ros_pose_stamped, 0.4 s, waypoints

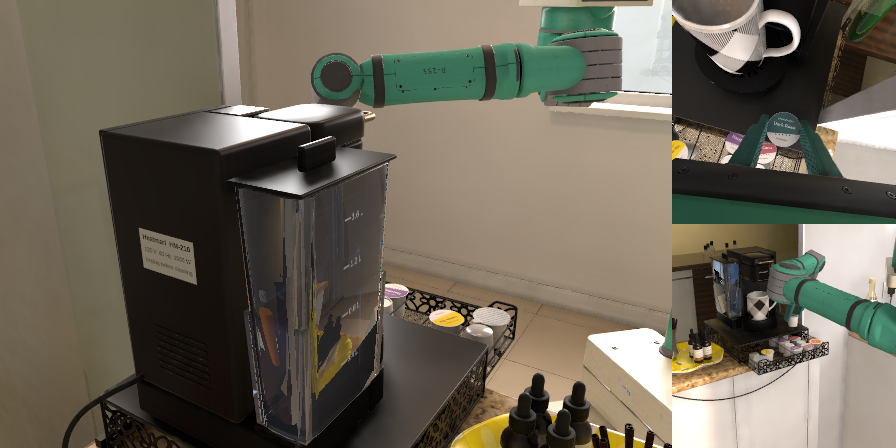R 733 445 133, 26 34 -90, 80 -60 0, 48. Camera 843 1226 490, -19 -92 -35, -98 20 -1
pose: {position: {x: 0.7326, y: 0.4449, z: 0.1326}, orientation: {x: -0.872, y: -0.437, z: -0.196, w: 0.098}}
gripper: {position: 0.0484}

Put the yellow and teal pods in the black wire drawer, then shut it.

pose: {position: {x: 0.6698, y: 0.4550, z: 0.1426}, orientation: {x: -0.751, y: -0.623, z: -0.169, w: 0.138}}
gripper: {position: 0.0435}
